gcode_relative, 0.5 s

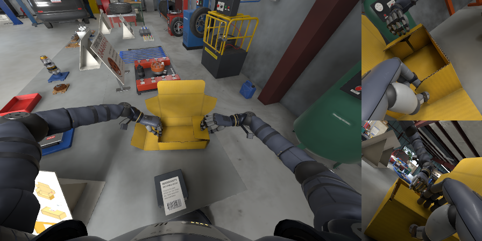R 514 -138 888, -3 69 -72, -3 72 69, 40, tips 15 19 125, 21 74 125, 4 75 125, -13 74 122, -28 76 109. L 512 123 849, -14 -25 -96, -6 97 -24, 0, tips 16 -43 122, 16 -53 125, 7 -45 63, -10 -43 56, -22 -41 51. Base. Head 0 49. Camera 125 -1 1414, 66 0 -75, 0 -100 0

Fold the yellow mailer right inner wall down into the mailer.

T1 G91 G1 X0.3 Y11.4 Z-20.9 A-15.1 B-0.5 C0.3 S40.3
T1 M100 (index) -0.9 -0.3 0.0
T1 M100 (middle) 0.1 -1.2 0.0
